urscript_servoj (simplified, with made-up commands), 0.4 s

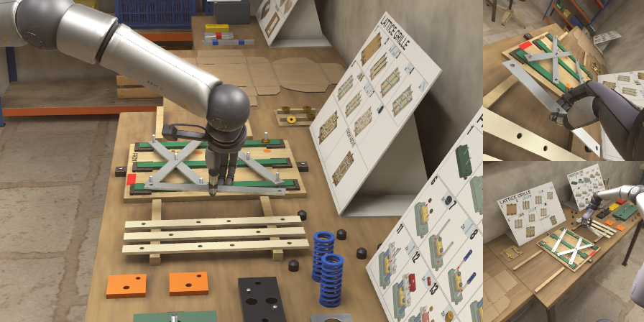R joints 121 56 12 56 -4 -73 -104, 468 -420 62, -10 4 -99, 41 91 -1, 15, tips 14 24 104, 17 52 105, 3 52 105, -10 52 102. Torso joints 727. Base. Camera 113 -1562 628, 30 86 -40, 94 -33 1
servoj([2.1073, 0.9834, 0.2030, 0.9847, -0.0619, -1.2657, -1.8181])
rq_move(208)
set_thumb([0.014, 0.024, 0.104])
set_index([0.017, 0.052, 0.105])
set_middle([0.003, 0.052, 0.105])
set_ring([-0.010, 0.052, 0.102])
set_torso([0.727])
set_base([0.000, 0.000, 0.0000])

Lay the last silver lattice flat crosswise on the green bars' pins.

servoj([2.4174, 0.9164, -0.0207, 1.4092, 0.0455, -0.6901, -1.3210])
rq_move(255)
set_thumb([0.015, 0.045, 0.097])
set_index([0.017, 0.042, 0.102])
set_middle([0.004, 0.045, 0.102])
set_ring([-0.010, 0.051, 0.101])
set_base([0.000, 0.000, 0.0002])
